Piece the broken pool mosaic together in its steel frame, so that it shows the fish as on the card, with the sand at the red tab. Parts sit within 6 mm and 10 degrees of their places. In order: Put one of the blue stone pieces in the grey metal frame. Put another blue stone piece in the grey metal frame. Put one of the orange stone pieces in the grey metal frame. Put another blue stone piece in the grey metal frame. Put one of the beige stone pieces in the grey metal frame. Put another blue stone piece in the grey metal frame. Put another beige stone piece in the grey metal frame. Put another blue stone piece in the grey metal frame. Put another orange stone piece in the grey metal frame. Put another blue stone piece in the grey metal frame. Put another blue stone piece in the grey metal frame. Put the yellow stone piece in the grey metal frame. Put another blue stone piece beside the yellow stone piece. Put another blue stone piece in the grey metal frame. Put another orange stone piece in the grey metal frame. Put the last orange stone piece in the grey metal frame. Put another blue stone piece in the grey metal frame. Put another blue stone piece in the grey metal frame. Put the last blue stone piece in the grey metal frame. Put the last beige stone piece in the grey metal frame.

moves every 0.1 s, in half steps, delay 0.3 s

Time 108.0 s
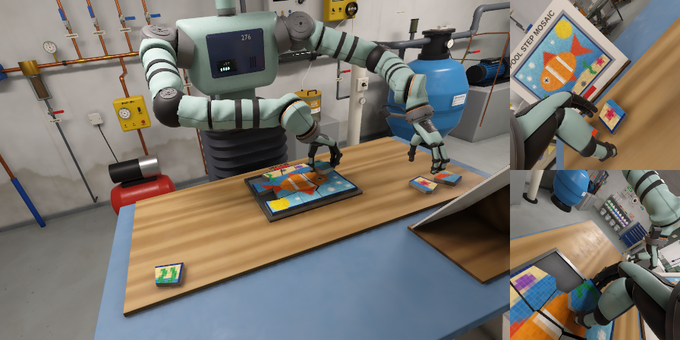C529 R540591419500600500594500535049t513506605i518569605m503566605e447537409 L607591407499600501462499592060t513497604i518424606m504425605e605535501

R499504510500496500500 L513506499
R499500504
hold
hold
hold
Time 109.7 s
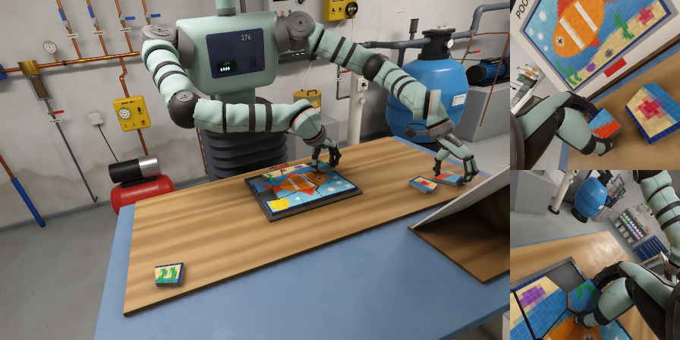C529 R543597427496600500587504549049t513506605i518569605m503566605e454540413 L621601404500600501437499578045t513489604i517429606m504432605e600541495

Li500505500m500499500
Li500502500
Lt500495500i500503499m500502499
Lt500493500i500503499m500503499
Rt500504500m500498500
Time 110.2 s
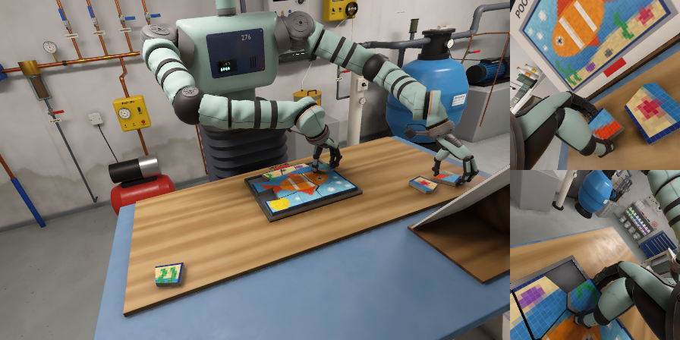C529 R543598427491600497587510549049t513506605i518569605m503566605e456538413 L621601404500600501437499578045t513491604i517435606m503432606e600541495

Rt500501500i500499500m500499500 L496496501i500504500
Rt500499500i500501500m500501500 L496494501t501494500
Rt500499500i500502500m500501500 L496490501
Rt500498500i500503500m500502500 L496484501
R497492503t500497500i500503500m500503500 L496472501
R497484503t500495500i500506500m500507500 L493462501500502500500
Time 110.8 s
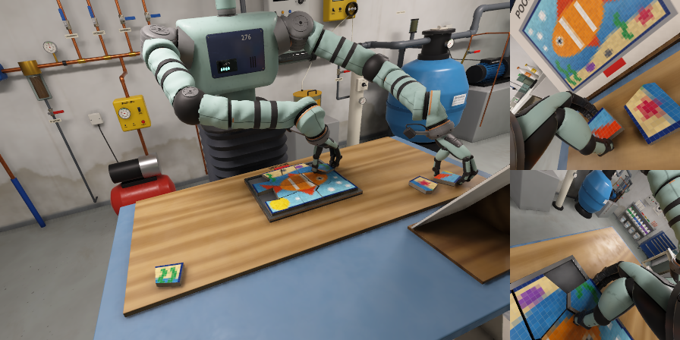C529 R543598427491600497587509549051t513505605i518569605m503567605e456538413 L621601404500600501437499577042t512489605i518435606m503434605e600541495

R497474500t500497500m500509500 L484458501500506500500
R494466497500502500500t500499500i500504500m500507500 L475460500500510500500
R484470490500506500500t500501500 L459472499500518500500
R474480480499512499500 L446486497500524500500
R463490469499520496500 L432496497500530500500
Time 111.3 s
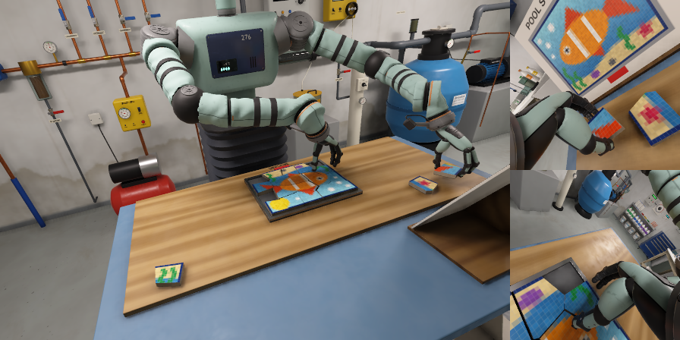C529 R543595427491600497587509549061t513501605i518575606m503573605e456537413 L619594404500600501438500579042t513489605i518435606m503434605e602538496

R449496458500528494500 L418498497500536500500
R435496446500536494500 L402496496499542501500
R425496434500544494500 L390494495499548501500
R412498421500552494500 L384494498500552500500
R404500415500556494500 L383496496501552501500
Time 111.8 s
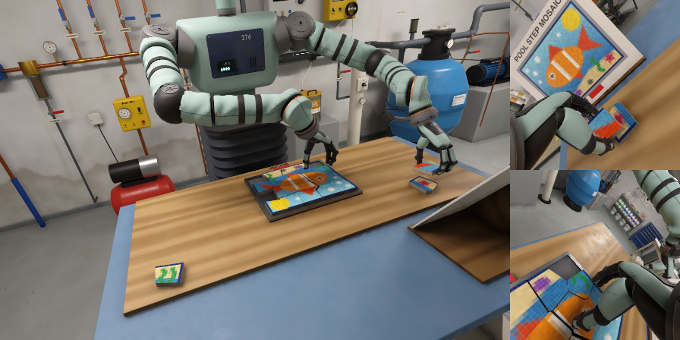C529 R535591420493600497594507534063t513501605i518577606m503577605e445534407 L604591403501600500460500592042t513489605i518435606m503434605e603538498

R401498413500558494500 L381496495501554501500
R401498413501558496500 L381496495501554501500
R401498413500558497500 L381496495500552503500
R399498411500558500500 L381496495499552501500
R399498411500558500500 L380496496500554500500
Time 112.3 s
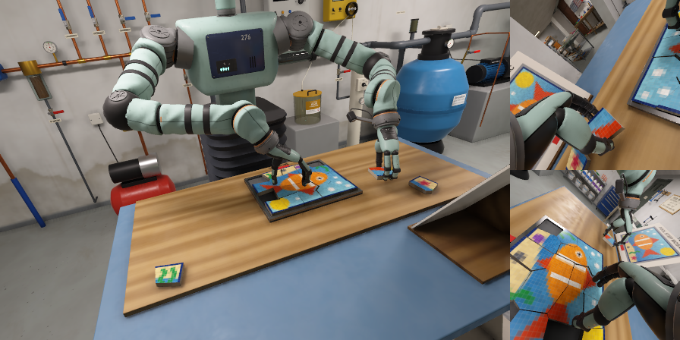C529 R511591397499600499599501485063t513501605i518577606m503577605e416534404 L572591402501600500508500600042t513489605i518435606m503434605e600540494

R402498411500558500500 L381496495501554501500
R402498411499558501500 L381496495500552503500
R402498411499560501500 L383496496499552501500
R405498414499558501500 L391496496500550500500
R411498420499554501500 L398496497501546501500
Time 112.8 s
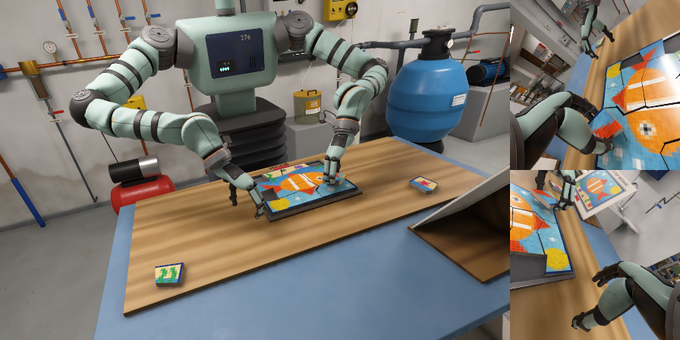C529 R483591372501600501575500434063t513501605i518577606m503577605e396532409 L539591400501600500556499583042t513489605i518435606m503434605e593543480

R421498430499548501500 L411496499500540503500
R432500438499542501500 L425496499499534501500
R449510452499534501500 L442504499500528500500
R462518465499526501500e514506494 L455514500500520500500
R474518477499516501500 L470514502499512501500
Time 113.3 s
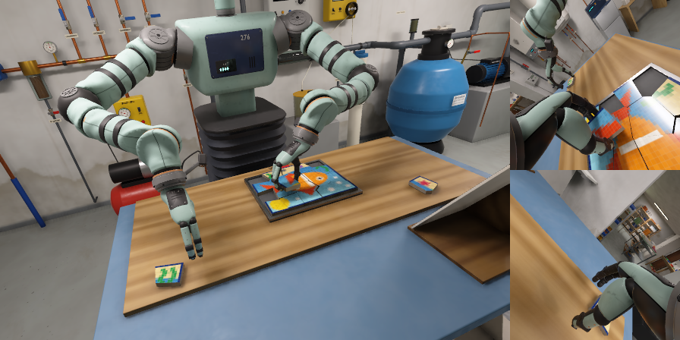C529 R457591349501600500532500405063t513501605i518577606m503577605e389531412 L510591399500600500587500550042t513489605i518435606m503434605e579544464

R486512489499510501500 L483510503499508501500
R494506497 L494506503
R500500500
hold
hold
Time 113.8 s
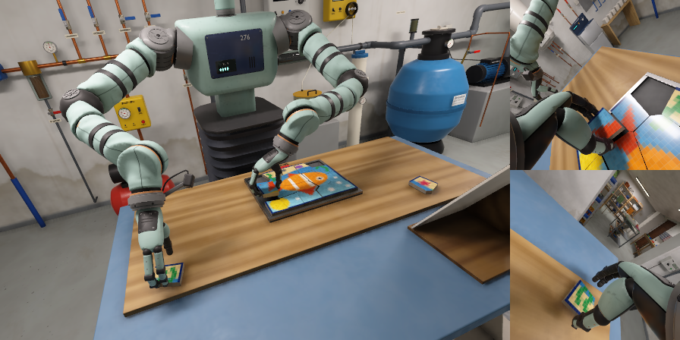C529 R447595339501600500510500400063t513501605i518577606m503577605e390532411 L498594398500600500594500533042t513489605i518435606m503434605e569546458

Lt499495499
hold
hold
hold
R501496504
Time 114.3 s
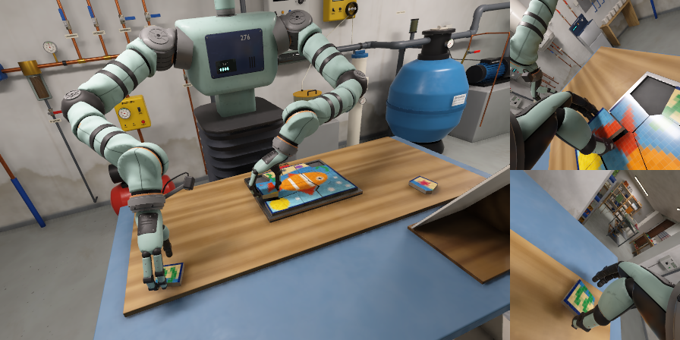C529 R447596339500600500509500400063t513501605i518577606m503577605e391532411 L498595398500600500594500533042t512489605i518435606m503434605e569546459

R504496504 L504498504
R504496504
Lt501494500
hold
hold
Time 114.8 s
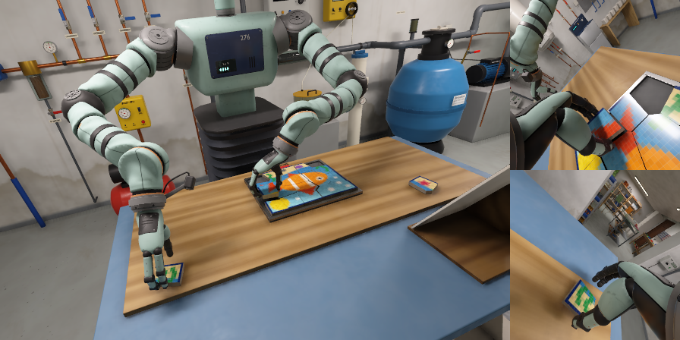C529 R447596339500600500509500400063t513501605i518577606m503577605e391532411 L499595399500600500594500533042t512489604i518435606m503434605e569546459

R500506503t500504500i500496500m500495500 L500498503503500500500
R501516504 L500500503
R501518504i500496500m500495500 L500506503
R501512504t500504500i500496500m500495500 L500508503
R500504503500500500500t500504500i500496500m500495500 L499506501503500497500
R500500503i500496500m500495500 L500502500503500494500
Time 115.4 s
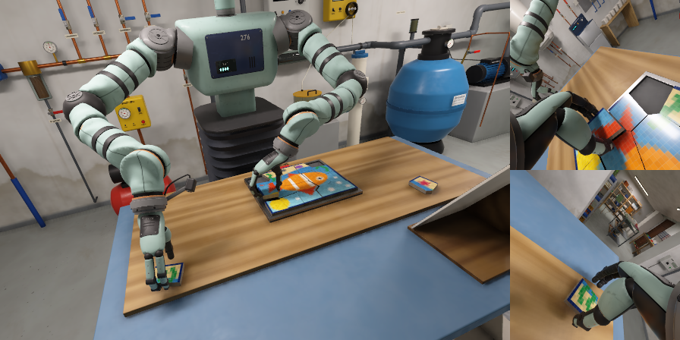C529 R447598339500600500509500400058t513504605i518574606m503574605e391534411 L499595399500600501594500533042t512489604i518435606m503434605e569546459

Rt500504500i500495500m500495500 L500504500503500492500
Rt500504500i500495500m500495500 L500504500503500492500
Rt500504500i500495500m500495500 L499502501
Rt500504500i500495500m500495500
Rt500502500i500498500m500499500 L501500501500500500500
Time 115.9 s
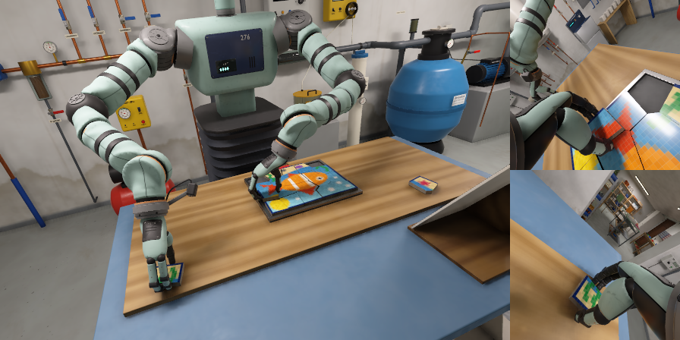C529 R447600340500600500510500400047t513508605i518569606m503567605e392535412 L498597398504600503594495533042t512490604i518435606m503434605e567546457

Rt500506499i500497499
Ri500498499m500500499
Rt500507499i500496499m500498499
Rm500497499 Lt500495499
R503496503 Lt500498500i500501500
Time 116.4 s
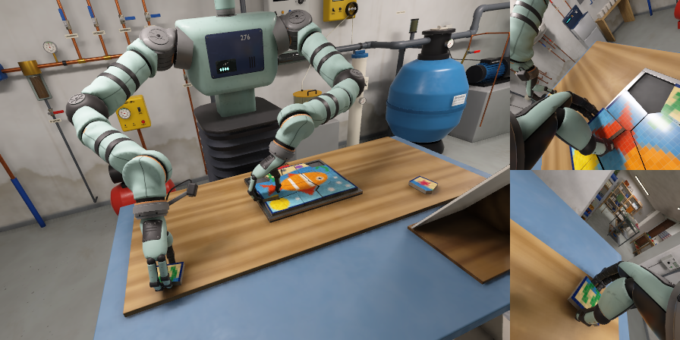C529 R447600340500600500510500400042t513510605i518565606m503564606e392535412 L498598398507600505594492533042t513490605i518435606m503434605e566545456

Lt500501500i500499500m500499500
R503490503 Lt500501500i500498500m500498500
R501482504 Lt500502500i500498500m500497500
R501472504 L501494504t500503500i500497500m500497500
R504464504 L503488503t500507500i500493500m500494500
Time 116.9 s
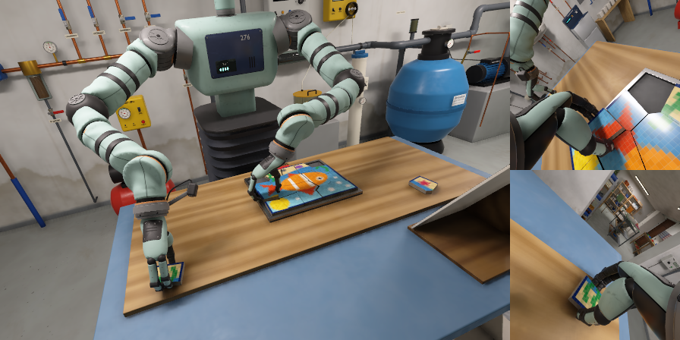C529 R447601340500600500510500400041t513511604i518565605m503564605e392535412 L498598398507600504594492533043t513491604i518435606m503434605e566545456

R513460516 L503474503t500510500i500488499m500490500
R521462527501498501500 L506466503t500506500
R533474538500496500500 L516470504
R545488551500496500500 L530478504499498501500i500498500
R560496565500496500500 L547488504
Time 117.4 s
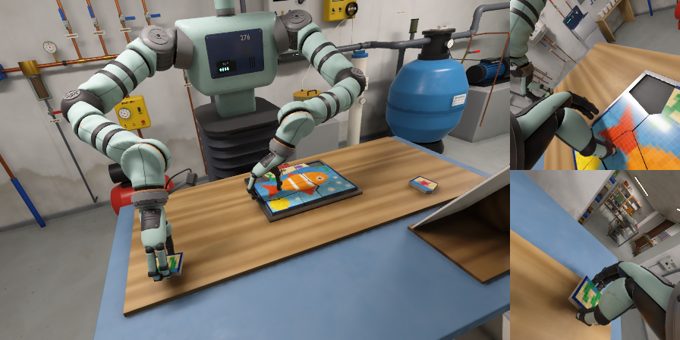C529 R449594341500600500510500400041t513511604i518565605m503564605e390532411 L498595398507600504594492533057t513497604i518427606m503427605e567544456

R572496578500494500500e524516493 L562496503497498503500
R582496590501494501500e534520491 L582498503497496503500
R591498599501494501500e547528493 L596498505499496504500
R594496602500492500500 L606496504497496506500
R594496604500492500500 L615498504496494504500
